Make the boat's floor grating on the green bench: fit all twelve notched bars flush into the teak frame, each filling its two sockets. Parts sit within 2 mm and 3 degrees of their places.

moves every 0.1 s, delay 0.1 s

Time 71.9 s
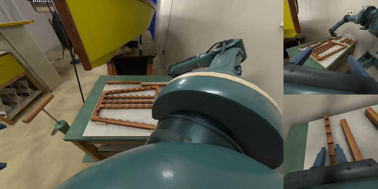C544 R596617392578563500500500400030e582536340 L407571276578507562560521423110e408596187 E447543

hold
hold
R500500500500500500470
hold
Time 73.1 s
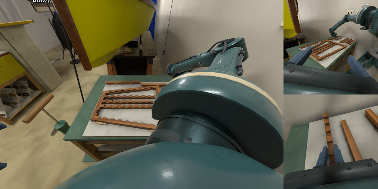C544 R596613392578563501502500400019e583534339 L407571276578507562560521423110e408596187 E447543

R484486510499486499500
R480495512499483500500
R478498513500481500500
R478500512500481500500
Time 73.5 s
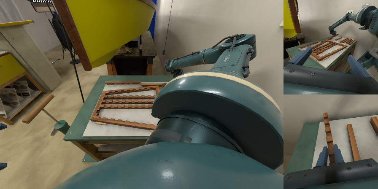C544 R589606396576563515520499402019e585531337 L407571276578507562560521423110e408596187 E447543

R477500512499481500500
R477500511499481500500
R477500510500481500500
R476500510500481500500
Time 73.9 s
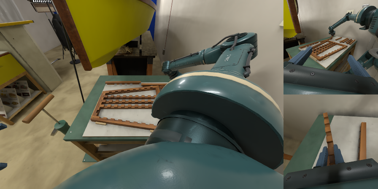C544 R579606402569563535547498412019e585531336 L407571276578507562560521423110e408596187 E447543

R475500509499480500500
R475500507499480500500
R476499505500481500500
R476499505500481500500
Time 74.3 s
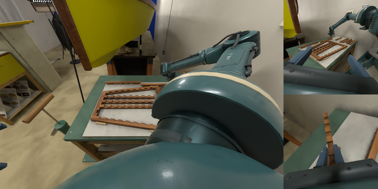C544 R569606405556563553571497429019e585529336 L407571276578507562560521423110e408596187 E447543

R476500504500481500500
R475500502500481500500
R475500500500481499500
R475500498500481499500e503497496
